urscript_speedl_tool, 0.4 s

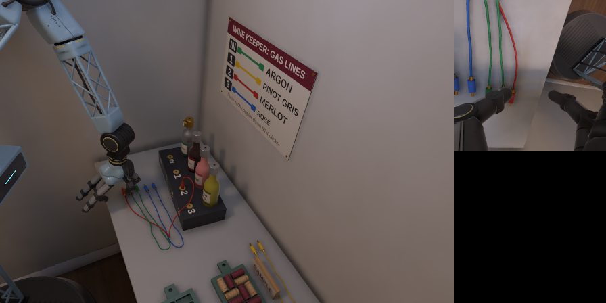R -323 889 757, -13 99 -1, -77 -11 -63, 65, tips 0 -45 171, 30 124 157, 0 44 174, -30 125 157. Base. Camera 942, 7 64 77, 99 -12 0

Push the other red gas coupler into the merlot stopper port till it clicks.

speedl(in_tool([0.012, -0.005, 0.057, 0.00, 0.00, -0.01]), a=5)
rq_move(146)
set_thumb([0.000, 0.000, 0.000])
set_index([0.000, 0.000, 0.000])
set_middle([0.000, 0.000, 0.000])
set_ring([0.000, 0.000, 0.000])
set_base([0.000, 0.000, 0.000])
